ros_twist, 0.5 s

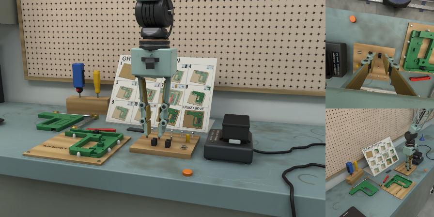R 770 -145 74, 0 0 -100, 1 100 0, 30. Camera -65 -394 349, 94 25 -24, 26 -97 1

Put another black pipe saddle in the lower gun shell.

twist: {linear: {x: 0.000, y: 0.001, z: -0.033}, angular: {x: -0.01, y: -0.01, z: 0.00}}
gripper: {position: 0.024}
